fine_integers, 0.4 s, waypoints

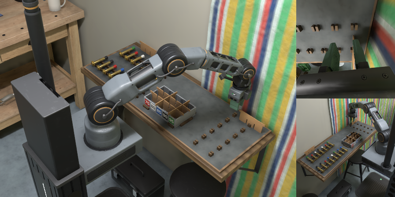R 611 -225 106, -1 1 -100, 99 17 0, 30. Base. Camera -513 -939 1216, 50 58 -65, 76 -65 1
61122,-22466,10633,-20205,-23953,-11,3022,0,0,0

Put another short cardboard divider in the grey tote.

63521,-25164,10475,-21950,-22360,-35,3022,-1,0,0
